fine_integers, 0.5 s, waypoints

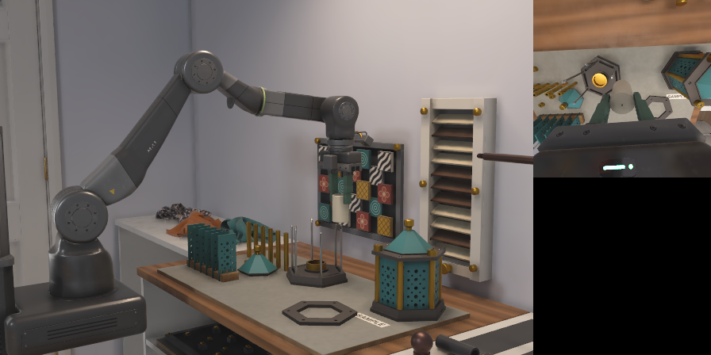R 685 -173 1062, 0 0 -100, 6 -100 0, 41. Base. Camera -364 -1486 1325, 53 84 -12, 85 -53 -1
68535,-17303,106157,31358,917,11,4086,0,0,0

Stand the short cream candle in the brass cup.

66947,-9562,100738,31376,914,-1,3692,-13,1,0
